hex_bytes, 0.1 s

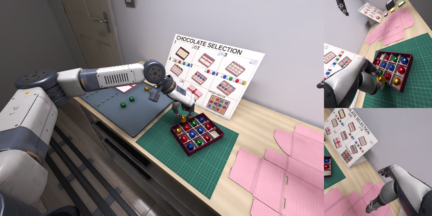R 420 207 245, 0 100 0, 27 0 96, 96, tips 15 -12 123, 21 106 124, 4 106 125, -13 107 122, -28 104 102. L 89 409 369, 9 100 -1, -98 9 16, 10, tips 15 -29 124, 15 -63 126, 7 -45 63, -10 -42 56, -22 -42 51. Base. Head 15 44. Camera 479, 0 70 72, 100 0 0

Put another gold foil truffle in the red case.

8008008008008008000008008008008008008008008008008008008008008008008316D7827808807851FFF800800800800800800800800800800800800800800800800800800800800
